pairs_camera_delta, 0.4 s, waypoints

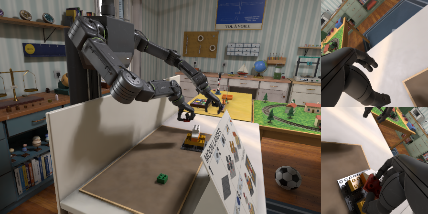R 131 75 1039, -4 96 27, 97 -3 24, 18, tips 14 18 91, 14 60 91, 5 37 61, -8 33 54, -18 33 48. L 306 25 1178, -3 96 27, -96 -11 26, 56, tips 13 -5 104, 20 -73 105, 5 -73 105, -9 -33 56, -18 -32 50. Base. Camera 481, 3 -96 -27

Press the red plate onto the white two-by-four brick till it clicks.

R: position x=+31 y=-2 z=-15 rotation rx=-0.9 ry=+17.7 rz=+5.0 grip=-1 thumb thumb_x=+0 thumb_y=+1 thumb_z=+0 index index_x=+0 index_y=+0 index_z=+0 middle middle_x=+0 middle_y=+0 middle_z=+1 ring ring_x=+0 ring_y=+0 ring_z=+0 little little_x=+0 little_y=+0 little_z=+0 | L: position x=+0 y=+0 z=+0 grip=-1 thumb thumb_x=+0 thumb_y=+0 thumb_z=+0 index index_x=+0 index_y=+0 index_z=+0 middle middle_x=+0 middle_y=+0 middle_z=+0 ring ring_x=+0 ring_y=+0 ring_z=+0 little little_x=+0 little_y=+0 little_z=+0 | base forward=+0 left=+0 turn_left=+0.0
